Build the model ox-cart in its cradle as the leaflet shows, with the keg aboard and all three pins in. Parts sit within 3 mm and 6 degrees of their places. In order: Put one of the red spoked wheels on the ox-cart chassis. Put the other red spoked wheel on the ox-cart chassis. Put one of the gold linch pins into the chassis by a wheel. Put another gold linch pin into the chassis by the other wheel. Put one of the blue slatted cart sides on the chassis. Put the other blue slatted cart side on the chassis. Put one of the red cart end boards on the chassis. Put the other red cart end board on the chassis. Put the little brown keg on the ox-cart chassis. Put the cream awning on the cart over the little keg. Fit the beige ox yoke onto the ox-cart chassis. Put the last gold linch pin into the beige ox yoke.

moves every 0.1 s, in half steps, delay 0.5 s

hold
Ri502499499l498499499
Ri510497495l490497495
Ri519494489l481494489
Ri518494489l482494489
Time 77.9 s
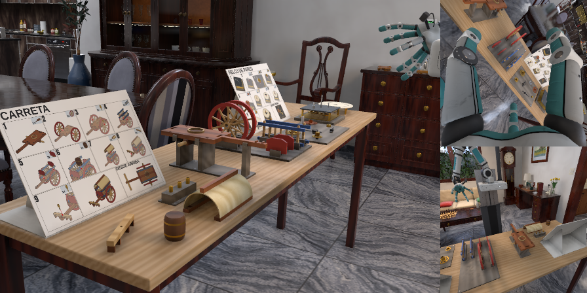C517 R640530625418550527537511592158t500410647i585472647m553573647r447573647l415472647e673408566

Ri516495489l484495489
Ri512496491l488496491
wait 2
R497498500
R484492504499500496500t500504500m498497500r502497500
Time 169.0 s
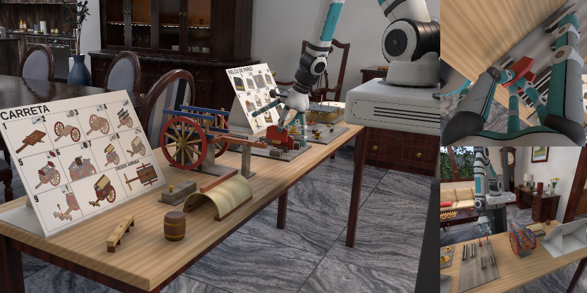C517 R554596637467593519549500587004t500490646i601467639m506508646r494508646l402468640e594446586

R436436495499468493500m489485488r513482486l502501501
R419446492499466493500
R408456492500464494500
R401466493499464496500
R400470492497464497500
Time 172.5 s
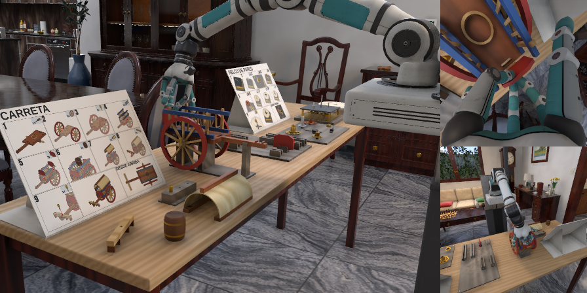C517 R460580624481593468414500551004t500490646i598468641m506508646r495508646l411471645e550486588

R504508499
R503510500
R503510500
R503510500
R503508500
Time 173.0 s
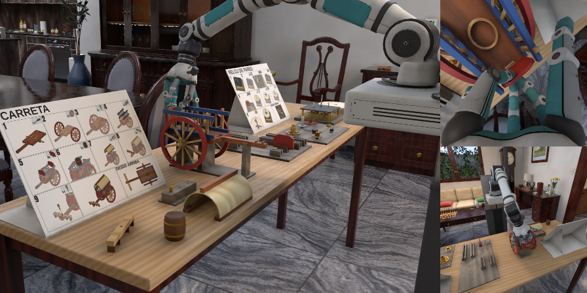C517 R463580622481593469414500552004t500490646i598468641m506508646r495508646l411471645e552482587

R503506500
hold
hold
R503498500
hold
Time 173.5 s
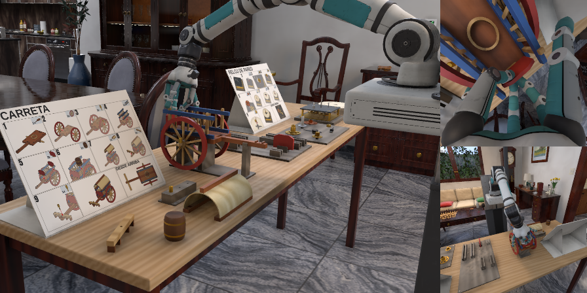C517 R463583622481593469414500552004t500490646i598468641m506508646r494508646l411471645e551484588

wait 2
Rt501521485
Rt501521485
Rt501521485m489487490
Rt501521485
Rt501521485
R504498501t501519487m490488491r512482486
Rt501509495i501500500m495495496r506492494
R503496500t500499500m500500499r501500500
Rm500501500r500501500
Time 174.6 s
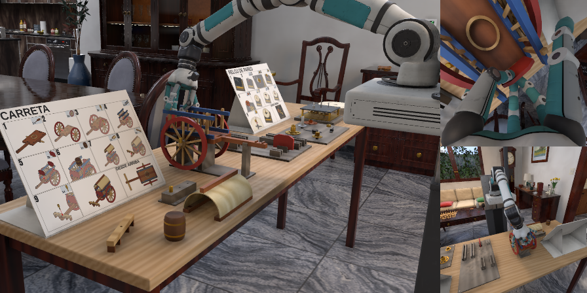C517 R463584622481593469414500552004t500490646i598468641m506508646r495508646l411471645e551484588

R503496500
Rt500500499i499500501m500500499r500500499
Rt500499499m501501499r499501499
Rt500495499i502499499m503504499r496505499l496499498
Rt500492500i508498494m503505500r496505500l487496492
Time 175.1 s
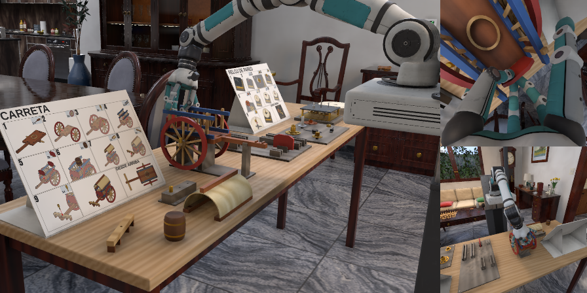C517 R463584623481593469414500552007t500488646i598468641m507509647r494509647l411471645e551484588

R504484501t500495501i509497493l484495490
R506464506i507498495
R503438511501502499500i510497492l490496492
R501418518503504500500l492497493
R522414526507514499500i504499496l493498495
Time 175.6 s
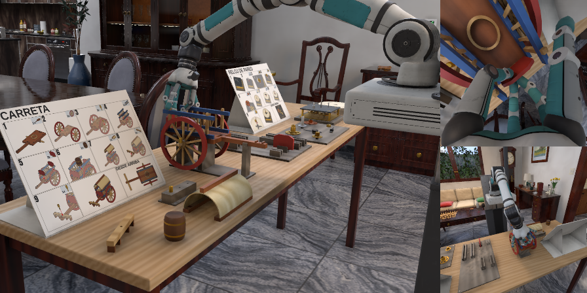C517 R463584623481593469414500552014t500484645i599468641m509512646r492512646l409471644e551484588

R549428533513528496500i504499496
R573462532517538497500
R587502526518542499500i502499498
R593526523517544500500i502499498
R596536523516546502500
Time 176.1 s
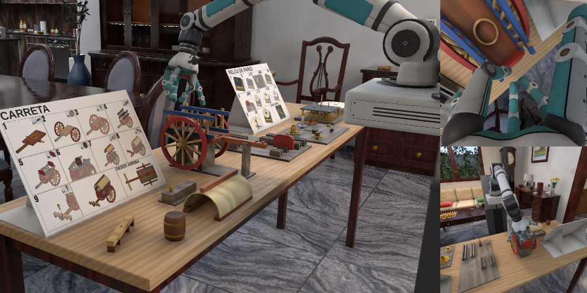C517 R464569626480594471416499554021t500481647i610464632m511515646r489515647l391464632e553479587

R599540524514546503500i504499496l500500499
R600540522513546504500
R600538522510546504500
R599538524506546506500i502499498
R599540524500544506500
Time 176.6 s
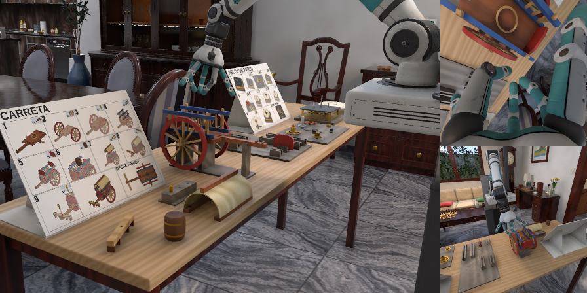C517 R485566634475597494442490581021t500481647i609465633m511515646r489515647l388464630e568457582

R599540524497544506500
R600540525494544506500i504499496
R599538526490544504500
R597538525486542503500
R597540525484542501500i502499498
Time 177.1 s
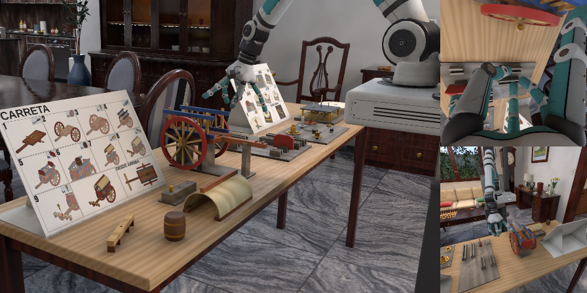C517 R515579642472595515488481597021t500481647i609465633m511515646r489515647l388464629e581447580

R593542523484540501500
R586540522487538501500
R569538516490530501500i504499496
R545536509494518500500
R524526504497510500500
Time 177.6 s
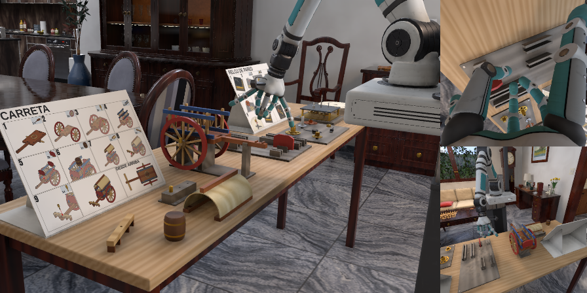C517 R539589649475595517525490596021t500481647i609465633m511515646r489515647l388464629e588448586

Ri502499498
hold
hold
Ri504499496
hold
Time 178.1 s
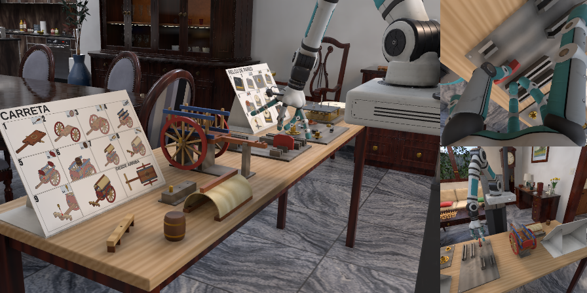C517 R558601654477596513551500586021t500481647i609465633m511515646r489515647l388464629e593453596

R500500497
Ri502499498
hold
hold
R499508499i504499496
R499520499
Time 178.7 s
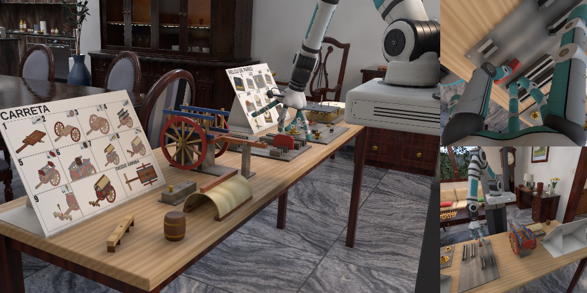C517 R558601654478596514552500586021t500481647i609465633m511515646r489515647l388464629e593453596

R499524501
R499522501i502499498
R497520500500500500500
R499518499
Ri504499496
R501500499
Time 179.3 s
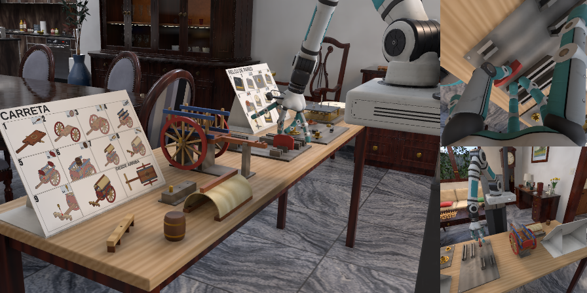C517 R557603653478597513552500586021t500481647i609465633m511515646r489515647l388464629e592455598

hold
Ri502499498
Rt500502500i504499496m499499500r501499500
Rt500505500m498497500r503496500
Rt500505500
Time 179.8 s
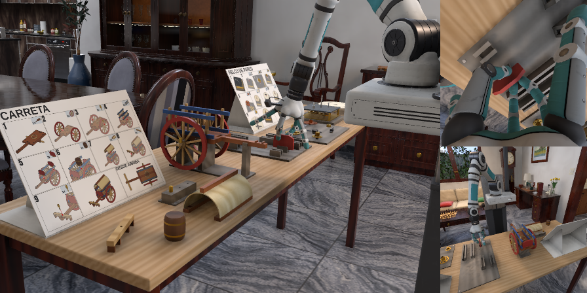C517 R557609654478597513552500586021t500481647i609464633m511515646r489515647l388464629e591459601

Rt500505500m497496500r503496500
Rt500505500m497496500r503496500
Rt500505500m497496500r503496500
Rt500505500m497496500r503495500
Rt500501499m499499499r501498499
Rt500510494i502499498m495493495r506492494l501500501
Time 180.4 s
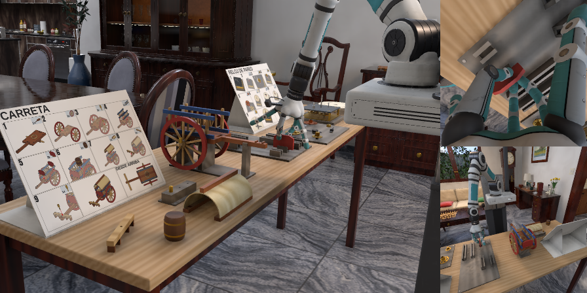C517 R557609654478597513552500586014t500485647i609465633m509513646r492512647l388464629e591459601

R501500499t500518487i499500500m490487489r510486488l503501503
R501496499t500523483i496501503m487483486r513482484l505501504
R501478499i495502504m488484487r512482485l506502505
R501460499t500521485i496501503r512482486l506502505
R501444499l506502504
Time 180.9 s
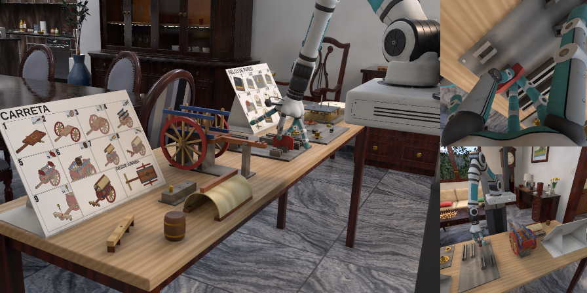C517 R557608654478597513552500586008t500488648i609465633m507510647r493509648l388464629e591459601

R499438493499496499500i499500500l506502504
R489444463499480496500l506502504
R478454429500464494500
R474464411500454494500l504501503
R471470405499450493500l504501503
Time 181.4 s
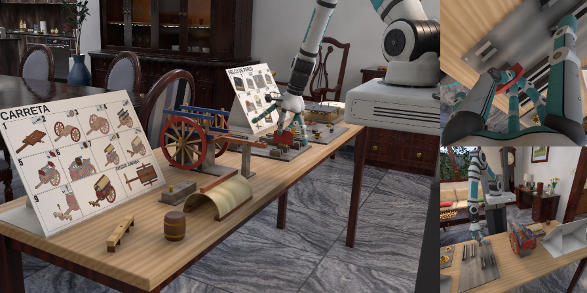C517 R557603654478597513552500586004t500491646i600468640m506509646r494509646l395466635e592456598

R465472405499450493500
R460472408497448494500l505502503
R454472413497446497500l505502503
R448472416496446499500l505502503
R440470422494446500500l505501503
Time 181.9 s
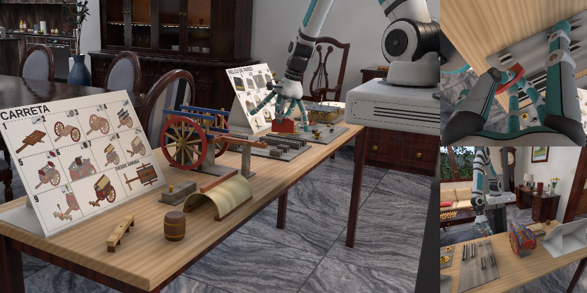C517 R552590638479598507525498597004t500491646i595469643m506509646r494509647l402468640e593445585

R431470427496444501500
R423472438496446504500
R417472447496448504500
R411474453494448506500
R411478455494448506500
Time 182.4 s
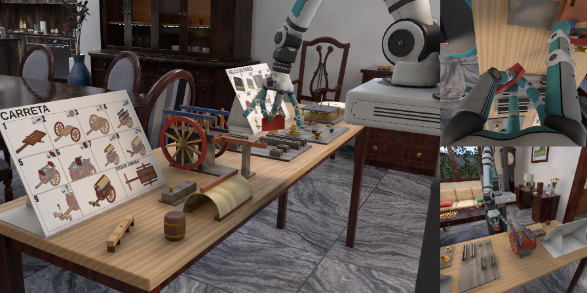C517 R539583613483598496474500597004t500491646i595469643m506509646r494509647l409470644e591439572

R415492462494454506500
R427506471496462507500
R453522484497476506500
R479528496497490503500
R493518501
